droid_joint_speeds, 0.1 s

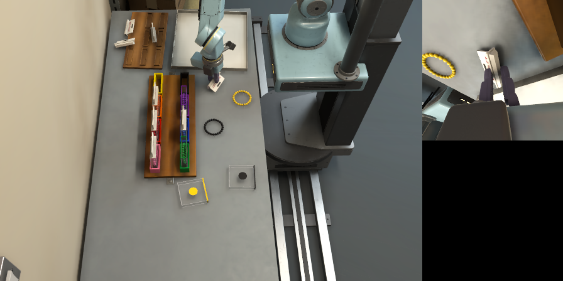R joints -1 41 35 127 -47 31 -1, 395 204 27, -9 6 -99, 86 -49 -11, 13. Torso joints 493. Base. Camera 440 1237 1281, -2 -53 -85, -100 3 0

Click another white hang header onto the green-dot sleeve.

[0.56, 0.43, 0.51, -0.26, 0.34, 0.53, -0.79, 1.00, 0.000, 0.000, 0.000, 0.00]
